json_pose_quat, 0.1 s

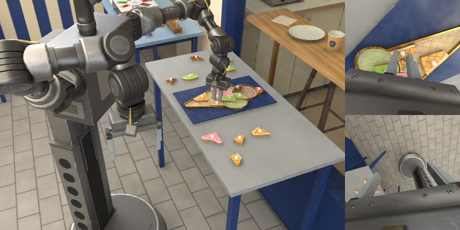R 410 -379 1285, 0 0 -100, -77 -64 0, 110. L 414 454 904, 0 0 -100, -99 17 0, 20. Base. Camera 778 -1008 1945, -30 73 -61, 93 36 -3
{"right": {"position": [0.410, -0.379, 1.285], "rotation": [0.002, 0.905, -0.426, 0.000], "gripper": 0.110}, "left": {"position": [0.414, 0.454, 0.904], "rotation": [0.001, 0.644, -0.765, 0.001], "gripper": 0.020}, "base": [0.000, 0.000, 0.000]}

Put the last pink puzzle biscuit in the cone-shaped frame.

{"left": {"position": [0.419, 0.430, 0.921], "rotation": [0.001, 0.664, -0.748, 0.001]}}
